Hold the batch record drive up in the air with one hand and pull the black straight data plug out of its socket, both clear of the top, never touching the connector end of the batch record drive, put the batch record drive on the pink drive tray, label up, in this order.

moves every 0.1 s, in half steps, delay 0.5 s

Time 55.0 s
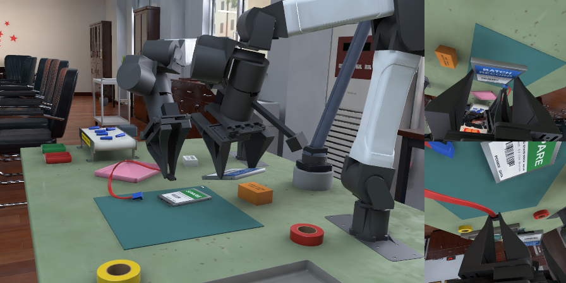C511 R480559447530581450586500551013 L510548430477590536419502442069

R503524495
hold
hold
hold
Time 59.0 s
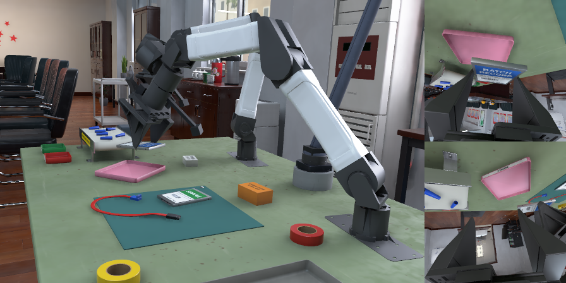C511 R453542553458575448579501438075 L457552511444578529454500411069

hold
L498500502500500502500
hold
L501500504
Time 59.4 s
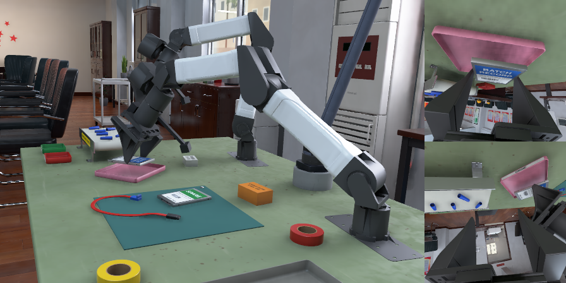C511 R451541562453574452572500431075 L451563520442577527458500409069

hold
hold
L496496503
L496502503
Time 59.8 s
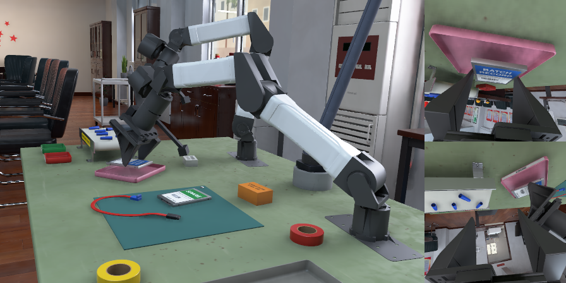C511 R451540562453574452572500431075 L450564521441576527459500409069

L499512506503500504500
L499518504
L498514500503500504500
L499502506505500505500
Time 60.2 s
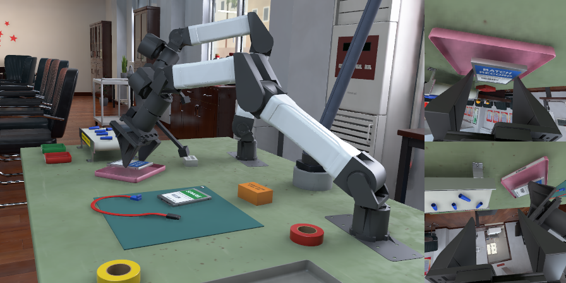C511 R451540562453574452572500431075 L450565521442577527459500409069

L499502506
L496504501
hold
hold
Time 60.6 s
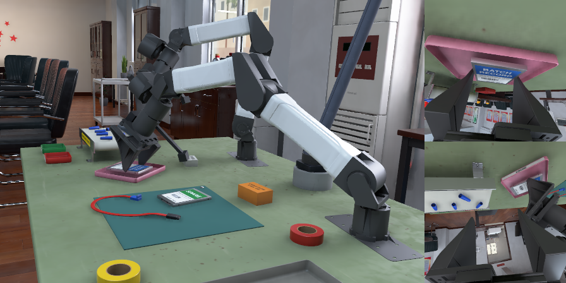C511 R451540562453574452572500431075 L450569521441576527459501409069

L502502502500500500510
hold
hold
hold
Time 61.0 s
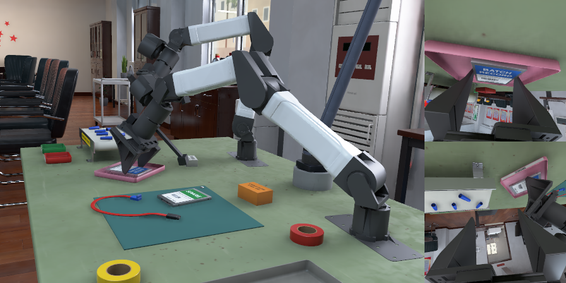C511 R451540562453574452572500431075 L449569522440574528459502409069

L502502500
L502494500
L502484498
L504462499
L508440503
L521420493
L538412484
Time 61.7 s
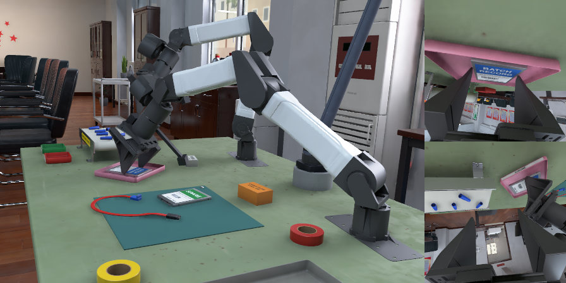C511 R451540562453574452572500431075 L449569522439574529459501409075

L547412479
L547424479
L538448482
L527470488
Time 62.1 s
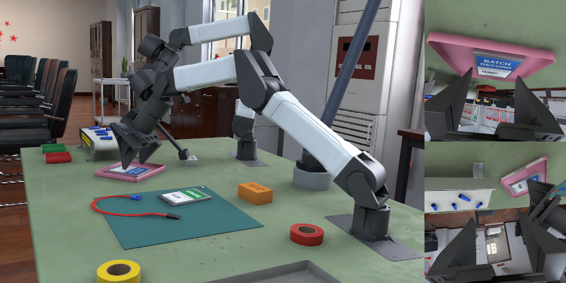C511 R451540562453574452572500431075 L450562521440575528459501409075

L515488494
L508494497
hold
hold
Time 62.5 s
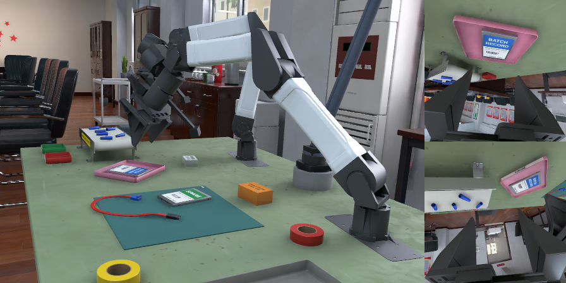C511 R451540562453574452572500431075 L459547518439574529459502409075

hold
hold
hold
hold
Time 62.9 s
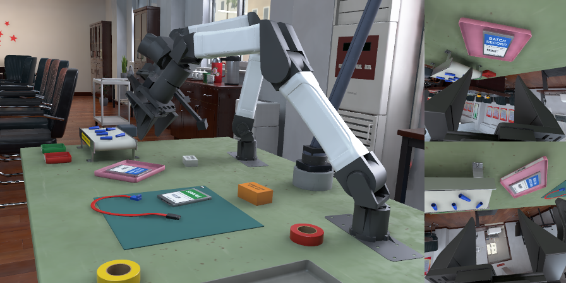C511 R451540562453574452572500431075 L461545516440575528459501409075

hold
hold
hold
hold
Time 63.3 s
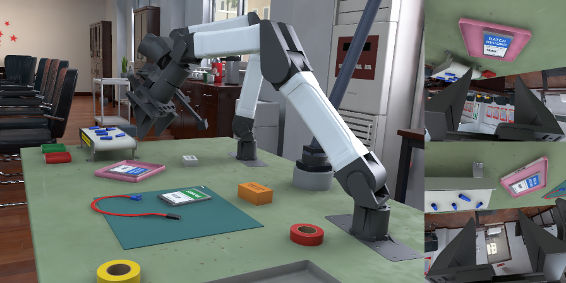C511 R451540562453574452572500431075 L461545516440575528459501409075

hold
hold
hold
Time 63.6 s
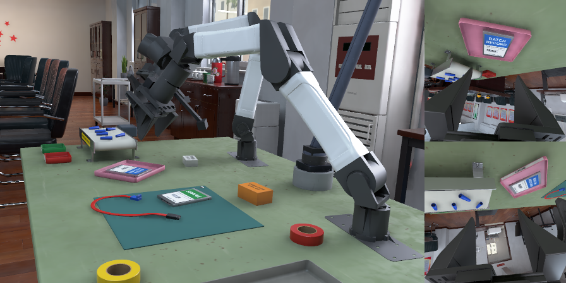C511 R451540562453574452572500431075 L461545516440575528459501409075

hold
hold
hold
hold
hold
hold
hold
hold
hold
hold
hold
hold
hold
hold
hold
hold
hold
hold
hold
hold
hold
hold
hold
hold
hold
hold
hold
R500500500
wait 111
done
